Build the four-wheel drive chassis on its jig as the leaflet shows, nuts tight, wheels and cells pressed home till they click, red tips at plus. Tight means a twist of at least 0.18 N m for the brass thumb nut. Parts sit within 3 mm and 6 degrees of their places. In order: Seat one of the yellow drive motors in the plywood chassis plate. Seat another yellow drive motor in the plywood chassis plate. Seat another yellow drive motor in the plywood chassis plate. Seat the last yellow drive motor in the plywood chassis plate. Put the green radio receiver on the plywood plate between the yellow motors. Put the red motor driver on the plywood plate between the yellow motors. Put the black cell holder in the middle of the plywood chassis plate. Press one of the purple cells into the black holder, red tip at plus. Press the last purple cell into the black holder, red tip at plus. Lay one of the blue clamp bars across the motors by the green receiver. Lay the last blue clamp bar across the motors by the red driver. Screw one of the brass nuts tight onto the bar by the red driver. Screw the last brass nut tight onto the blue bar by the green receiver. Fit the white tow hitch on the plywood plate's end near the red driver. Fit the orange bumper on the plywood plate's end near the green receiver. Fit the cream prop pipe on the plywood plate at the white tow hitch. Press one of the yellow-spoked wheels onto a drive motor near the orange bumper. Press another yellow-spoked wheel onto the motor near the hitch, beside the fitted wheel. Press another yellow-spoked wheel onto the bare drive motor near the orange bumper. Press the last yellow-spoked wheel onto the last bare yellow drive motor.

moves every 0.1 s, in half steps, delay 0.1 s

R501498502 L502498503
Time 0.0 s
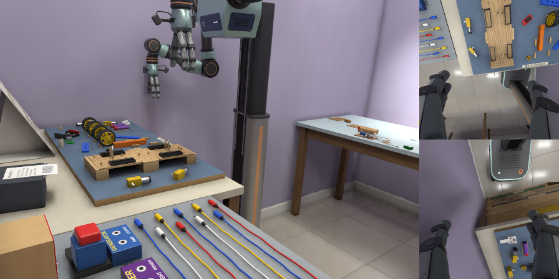C516 R429556663500600500538500408126t500425646i512574647m488574647e498524692 L478510493500600500462500592126t500575645i512426647m488426647e554430502

L501498504
L499500508501498502500
R501500504 L495502514504494505500
L490508523509490508500
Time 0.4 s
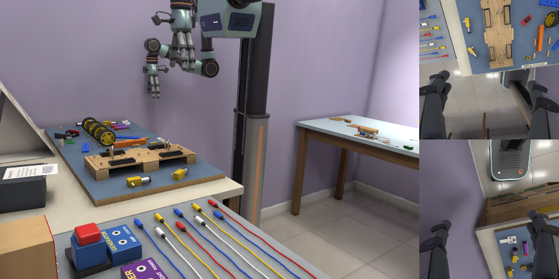C516 R428556663500600500538500408126t500425646i512574647m488574647e498524692 L477511494499600501461499592126t500575645i512426647m488426647e553430502

L484512532513488510500
L479514538517484512500
L473516548519478516500
L468516554526474518500
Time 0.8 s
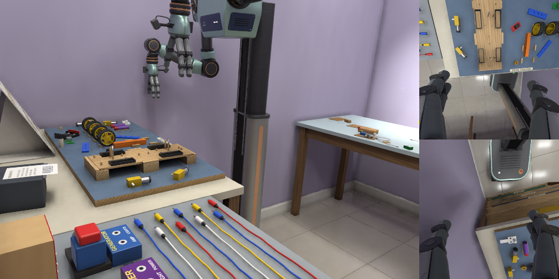C516 R429556663500600500538500408126t500425646i512574647m488574647e498524692 L473514500491599511452486587126t500575645i512426647m488426647e554432502

L464514559530470520500
L460510563534464519500e512534499
L456506568537460520500e507530500
L452502569544454519500e508532501
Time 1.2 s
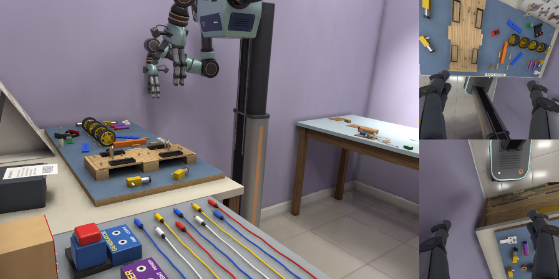C516 R429556663500600500538500408126t500425646i512574647m488574647e498524692 L464517513473592528437461567126t500575645i512426647m488426647e556440501

L449496568549450518500e512542503
L448488564555446516500e514546505
L448482557559442516500
L447476550565438514500
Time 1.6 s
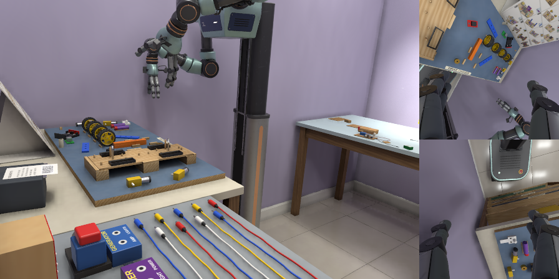C516 R428556664500600500538500408126t500425646i512574647m488574647e498524692 L452515527448573544426436521126t500575645i512426647m488426647e558447502

L450472537570434510500
L455470524575432506500
L459472508578430504500
L465476494582428503500
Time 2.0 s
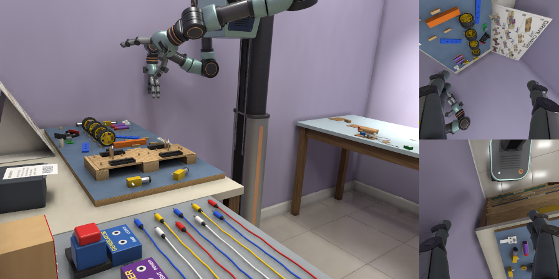C516 R429556663500600500538500408126t500425646i512574647m488574647e498524692 L441509533422545543438439451126t500575645i512426647m488426647e561456504

L476482478587428502500
L485492464590428500500
L494498452591426502500
L504506445591426502500
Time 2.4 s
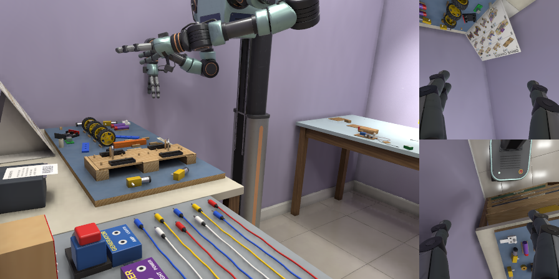C516 R428556663500600500538500408126t500425646i512574647m488574647e498524692 L435506526404524517480489403126t500575645i512426647m488426647e566468509

L514512442591426504500
L522518439592424509500
L528522441587426512500
L536530448587426512500
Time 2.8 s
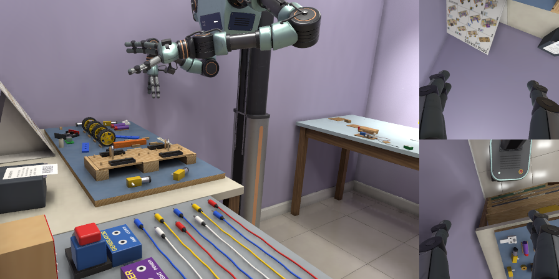C516 R428556663500600500538500408126t500425646i512574647m488574647e498523692 L438510512405521478530553421126t500575645i512426647m488426647e571480518

L544538459584428512500
L550546473582430513500
L553552488580432513500
L555558504578432511500
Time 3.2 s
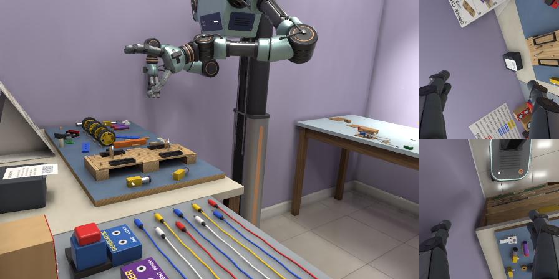C516 R428556663500600500538500408126t500425646i512574647m488574647e498523692 L448519503422536449547587488126t500575645i512426647m488426647e573492528

L557562520574434509500
L556562535570438507500
L555558546568442504500
L550554557564444502500
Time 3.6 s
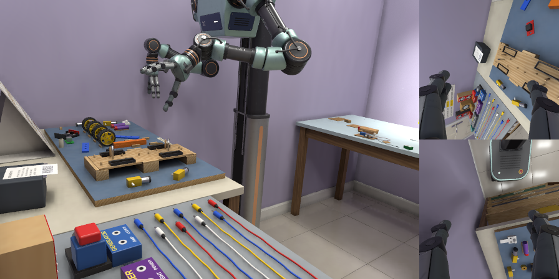C516 R428556664500600500538500408126t500425646i512574647m488574647e498523692 L460533508445561444531578554126t500575645i512426647m488426647e572503541

L548548567562446499500
L544542572558450497500
L541534574551456494500
L536526575547460492500
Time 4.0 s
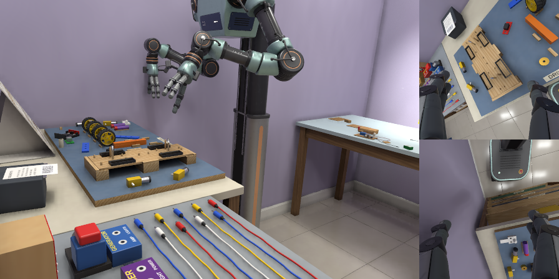C516 R428556664500600500538500408126t500425646i512574647m488574647e498523692 L470544522464583458503546589126t500575645i512426647m488426647e569510551

L534518575544464492500
L529512568538468491500
L525508564533472490500
L523504560530474490500
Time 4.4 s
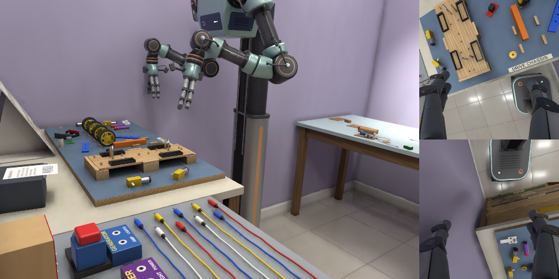C516 R428556664500600500538500408126t500425646i512574647m488574647e498523692 L477548537477595478480518596126t500575645i512426647m488426647e566515560

L521502554526480491500
L518500547521482492500
L516498538518486494500
L512496529514490495500
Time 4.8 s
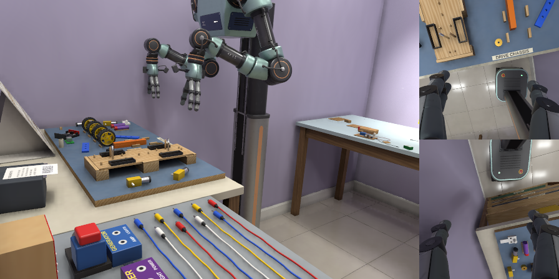C516 R428556664500600500538500408126t500425646i512574647m488574647e498523692 L481549548485599492466503594126t500575645i512426647m488426647e563518568

L508496521511494494500
L505498514508496497500
hold
L502498503
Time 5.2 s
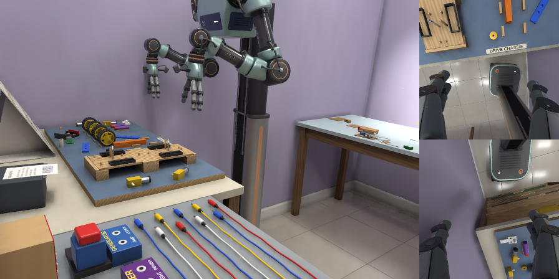C516 R428556664500600500538500408126t500425646i512574647m488574647e498523692 L482548552488599498462497593126t500575645i512426647m488426647e562518569

hold
L501498502
hold
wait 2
L503498500
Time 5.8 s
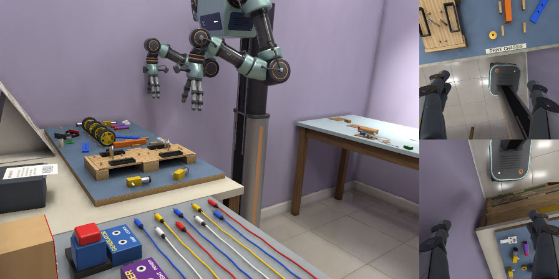C516 R428556664500600500538500408126t500425646i512574647m488574647e498523692 L482548553488599498462497593126t500575645i512426647m488426647e562518569

hold
hold
R488502501500520500500t500501500i500499500m500499500 L521518512500500493500
R471508502500542500500t500510500i500490500m500490500 L540536520502500486500
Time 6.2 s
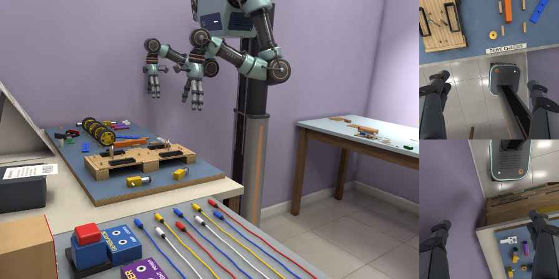C516 R428556664500600500537500407126t500425646i512574647m488574647e498523692 L483548552489599498462498593126t500575645i512426647m488426647e562518569

R454512502500564500500t500512500i500488500m500488500 L548544524502500483500
R442514503498578501500t500511499i500489499m500489499 L541538522502500486500
R438514501498584501500t500508499i500490499m500490499 L525524514501500492500
R437516500500586500500t500506500i500489500m500489500 L511508504
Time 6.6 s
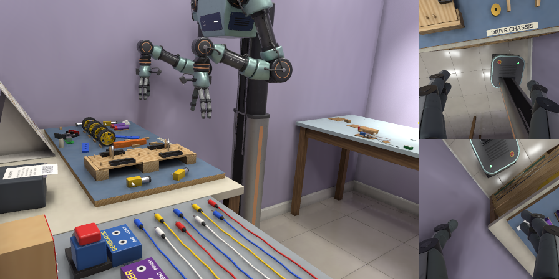C516 R418559664500600500489500401105t500438646i512560647m488560647e489524695 L492557557499600500462500593126t500575645i512426647m488426647e566517579

R437516500500586500500t500506500i500488500m500488500
R440514500501586502500t500506500i500488500m500488500
R441514502501586502500t500507500i500488500m500488500
R441514502500586503500t500508500i500488500m500488500
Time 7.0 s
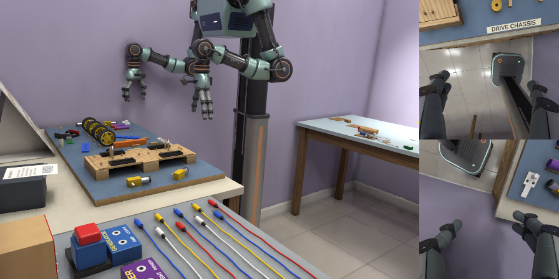C516 R405563663501600500433501426083t500446646i512546646m488546646e476523695 L492558557500600500462500593126t500575645i512426647m488426647e566517580

R440514503500586503500t500509500i500488500m500488500
R501500502499502498500t500509500i500488500m500488500
Rt500509500i500488500m500488500
Rt500509500i500489500m500489500
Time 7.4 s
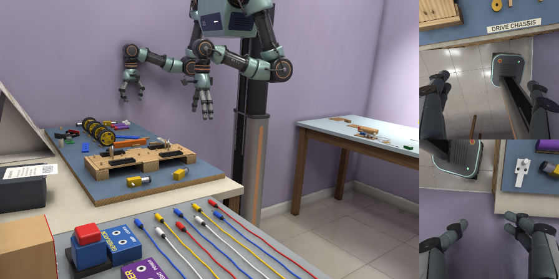C516 R403563663501600500424501436058t500456646i512532647m488532647e473522695 L492558557500600500462500593126t500575645i512426647m488426647e566517580

R498500501t500512500i500495500m500495500
Rt500512500i500496500m500496500
Rt500512500
Rt500503499i500495499m500495499
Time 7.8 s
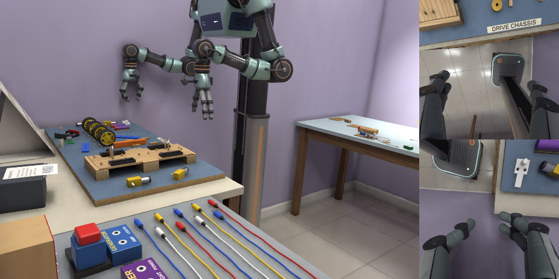C516 R402563663501600500424501436037t500470646i512524647m488524647e472522694 L492558557500600500462500593126t500575645i512426647m488426647e566517580

Rt500502500i500499500m500499500
R490502503501516502500t500506498i500496499m500496499
R472508503501536502500t500515496i500491497m500491497
R454512505500558500500t500502500i500502500m500502500
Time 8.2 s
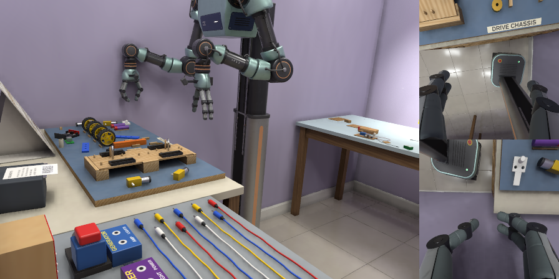C516 R402563663501600501419501442027t500476645i512520646m488520646e472522694 L493558557500600500462500593126t500575645i512426647m488426647e566517580

R436518508500576500500
R491508504499502498500i500506502m500506502
Rt500497501
hold
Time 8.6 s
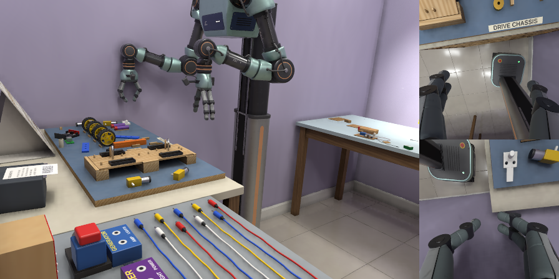C516 R400564662500600501413501450028t500477645i512522646m488522646e470521694 L494558556499600500462500593126t500575645i512426647m488426647e566517580

hold
hold
R484510489499522498500
R473516468499548498500
R468518444500572500500
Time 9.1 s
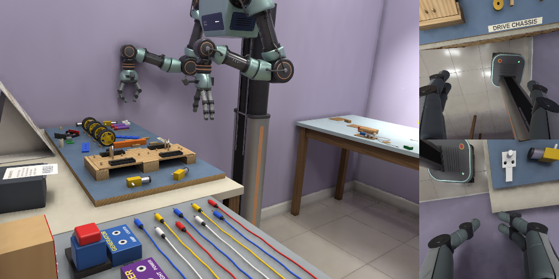C516 R399565661501600500410501456030t500476645i512523647m488523647e469522692 L493558557500600500462500593126t500575645i512426647m488426647e566517580

R472518426501586502500
R476516415501594502500
R475516416500596503500
R472518423500594503500
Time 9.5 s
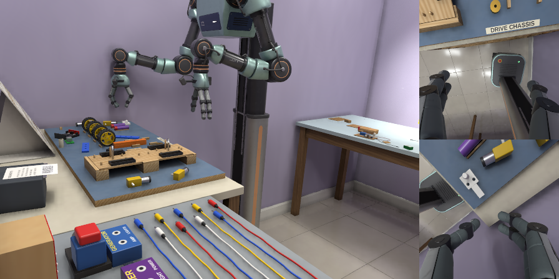C516 R392569647501600500401501514030t500476645i512523647m488523647e465520677 L491558557500600500462500593126t500575645i512426647m488426647e566517580

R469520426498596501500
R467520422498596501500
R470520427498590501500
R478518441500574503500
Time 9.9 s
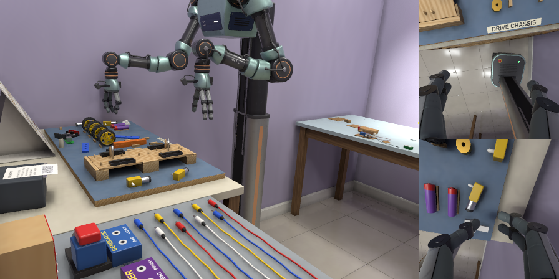C516 R386574630501600499433501574030t500476645i512523647m488523647e457514665 L492558557500600500462500593126t500575645i512426647m488426647e566517580

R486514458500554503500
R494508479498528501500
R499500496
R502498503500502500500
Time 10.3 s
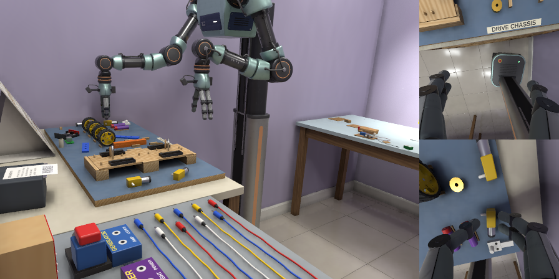C516 R382577620500600499467501594030t500476645i512523647m488523647e452508659 L492558557500600500462500593126t500575645i512426647m488426647e566517580

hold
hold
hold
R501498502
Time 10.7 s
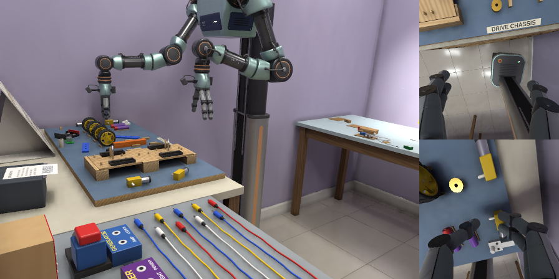C516 R382577620500600499468501595030t500476645i512523647m488523647e452508658 L492558557500600500462500593126t500575645i512426647m488426647e566517580

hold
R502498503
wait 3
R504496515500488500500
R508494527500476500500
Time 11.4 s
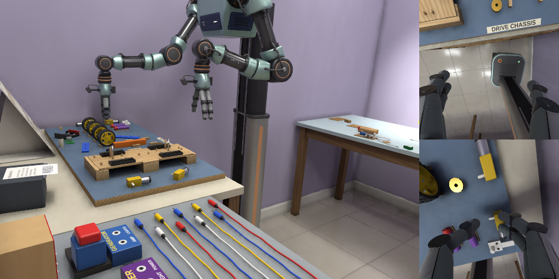C516 R382577620500600499468501595030t500476645i512523647m488523647e452509658 L492558557500600500462500593126t500575645i512426647m488426647e566517580

R510496533500472500500
R508500527500476500500
R505502516500486500500
hold
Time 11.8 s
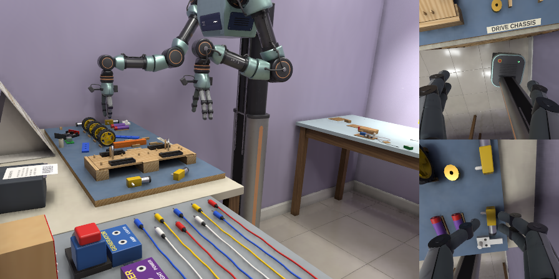C516 R384577626500600500452500588030t500476645i512523647m488523647e454511662 L492558557500600500462500593126t500575645i512426647m488426647e566517580

hold
R501498502
R501500502
R501512502
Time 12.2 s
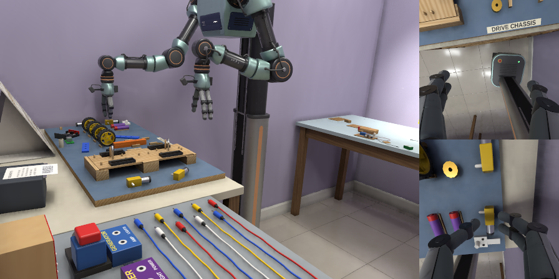C516 R383577626500600500450500587030t500476645i512523647m488523647e454512662 L492558557500600500462500593126t500575645i512426647m488426647e566517580

R501524502502500499500
R501526502
R500520500
R501510502
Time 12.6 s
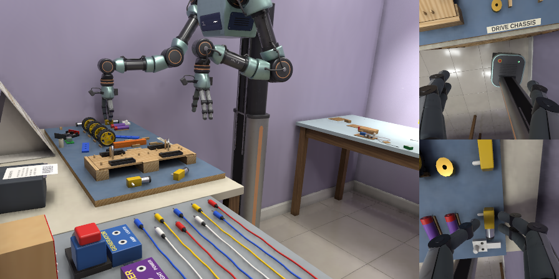C516 R383581626501600500450500587030t500476645i512523647m488523647e453511662 L492558557500600500462500593126t500575645i512426647m488426647e566517580

hold
hold
hold
Rt500504500i500496500m500496500
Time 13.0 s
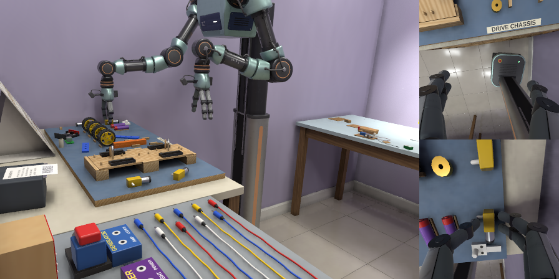C516 R383583626501600500450500587030t500476645i512523647m488523647e453511662 L492558557500600500462500593126t500575645i512426647m488426647e566517580

Ri500495500m500495500
Rt500505500i500495500m500495500
Rt500505500i500495500m500495500
Rt500504500i500495500m500495500
